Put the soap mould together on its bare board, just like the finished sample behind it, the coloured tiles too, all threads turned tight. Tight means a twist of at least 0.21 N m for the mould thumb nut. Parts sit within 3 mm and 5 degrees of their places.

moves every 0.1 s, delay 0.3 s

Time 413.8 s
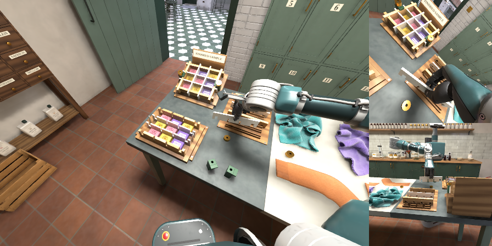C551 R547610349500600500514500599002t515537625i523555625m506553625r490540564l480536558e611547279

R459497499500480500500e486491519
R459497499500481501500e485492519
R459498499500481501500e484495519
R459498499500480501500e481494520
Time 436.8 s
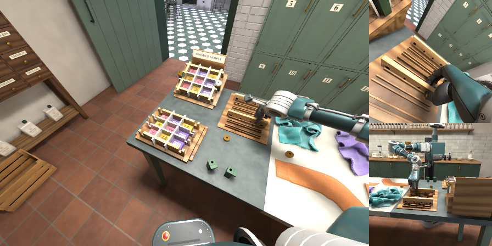C551 R585631360500600500544500590011t515534625i524560625m506561625r490540566l479539559e616556270

R499500499t501512496i499497498m500497497r500500497l500501498
Rt502517494i498495498m499495497l501500497
Ri499494498m499494497r500500497
Ri499492497m499492497r500500497l501500497
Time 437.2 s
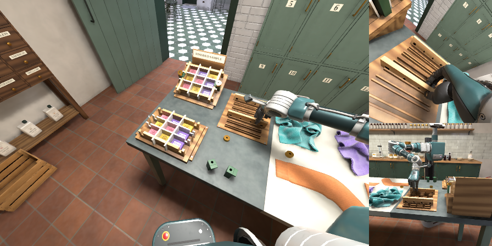C551 R585631360500600500544500590009t515534625i524558626m506558626r490540566l479539559e616556270

Ri499492497l502498500
Rl501499500
hold
Rm500493497l501499501
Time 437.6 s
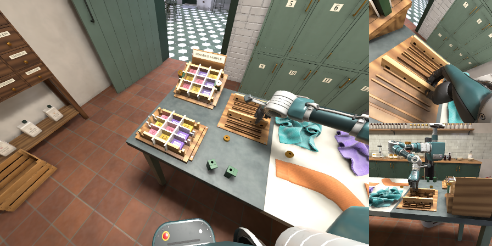C551 R585631360500600500544500590007t515537624i524559625m506559625r490540562l479539556e616556270

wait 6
R499488499
R497476499
R490469500500497500500e501493496
R481470500500493500500e499492501
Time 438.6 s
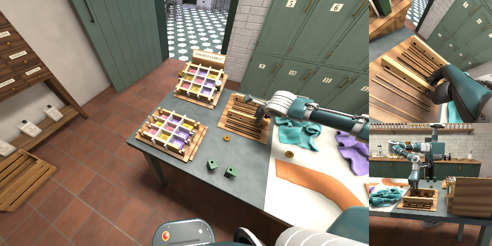C551 R585628360500600500544500590007t515536624i524559625m506559625r490540561l480537557e616556269

R466474502500488500500e497492507
R454479502500483500500e494491513
R446481503500480500500
R444482503500480500500
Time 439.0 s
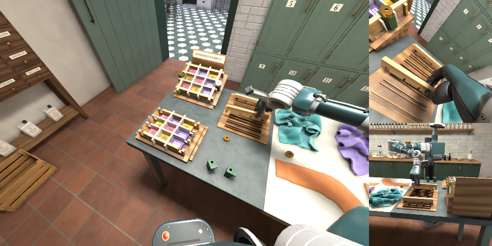C551 R575617361500600500533500594007t515536624i524559625m506559625r490540561l480537557e616553270

R444483502500480500500
R444484502500480501500
R445486502500479501500e484488524
R445489502500479500500e482487525
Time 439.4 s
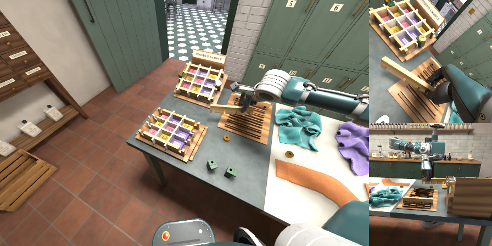C551 R553610362501600500505500600007t515536624i524559625m506559625r490540561l480537557e612549278

R445491503501480500500e480489526
R445494503500480501500e477491527
R445496502500480501500e475492527
R445496502500480501500e473494527
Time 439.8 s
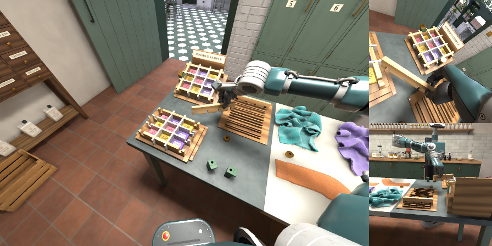C551 R531606363501600501477500597007t515536624i524559625m506559625r490540561l480537557e604544289

R444496502501480501500e473497526
R445497502500480501500e470497526
R445499502500480500500e467498526
R445499502500480500500e465500525
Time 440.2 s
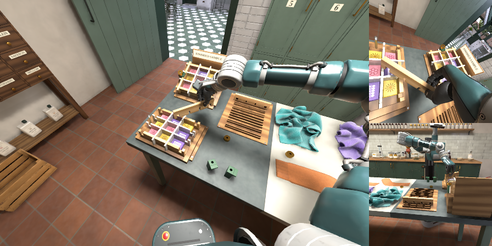C551 R512605364500600501454500589007t515536624i524559625m506559625r490540561l480537557e593541300

R445499502501479501500e464504524
R445500502501479501500e464507522
R445501502500480501500e460510522
R446502502500481501500e459512520
